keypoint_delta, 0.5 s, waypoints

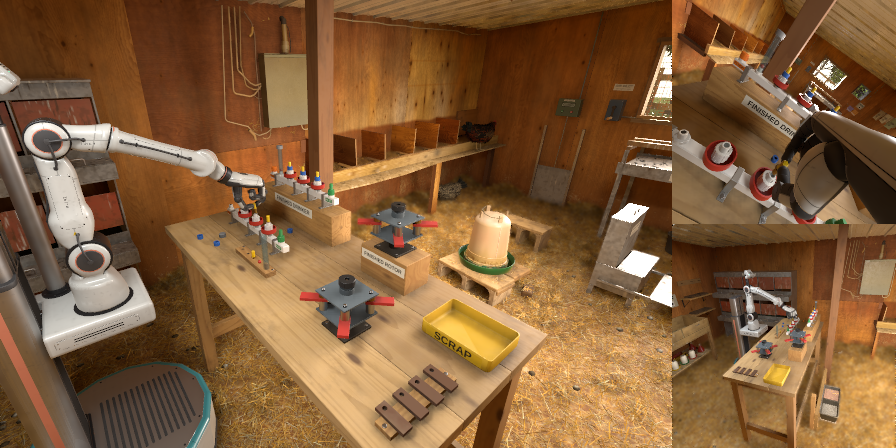R -325 523 1321, 17 98 14, 76 -22 62, 0, tips 24 53 154, 26 80 155, 9 64 89, -14 61 80, -31 60 72. Base. Camera 1522, 0 41 91, 100 0 0

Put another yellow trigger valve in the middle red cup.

R496506496502499501502498501t501511495i501491496m500500500r500500499l501500500
